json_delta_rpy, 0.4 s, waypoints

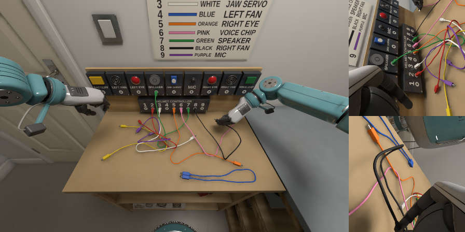R 552 -213 74, 38 42 -82, -74 68 0, 0, tips 14 37 124, 16 57 125, 6 36 72. L 490 267 197, 35 24 -91, -58 81 -1, 11, tips 14 -29 124, 15 -65 125, 6 -43 74. Base. Head 0 46. Camera 177 0 494, 70 0 -72, 0 -100 0

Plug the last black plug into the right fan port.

{"right": {"position": {"x": 5.6, "y": -18.3, "z": 44.0}, "rotation": {"roll": 0.8, "pitch": -1.3, "yaw": -27.0}, "thumb": {"thumb_x": 4.2, "thumb_y": 26.7, "thumb_z": -12.7}, "index": {"index_x": 4.7, "index_y": -26.8, "index_z": -13.8}, "middle": {"middle_x": -0.1, "middle_y": -0.2, "middle_z": -0.1}}, "left": {"position": {"x": 0.2, "y": -0.3, "z": -0.1}, "thumb": {"thumb_x": 0.2, "thumb_y": 0.7, "thumb_z": 0.0}, "index": {"index_x": -0.4, "index_y": -0.1, "index_z": -0.1}, "middle": {"middle_x": -0.1, "middle_y": 0.4, "middle_z": -0.6}}, "head": {"pan": 0.1, "tilt": 0.0}}
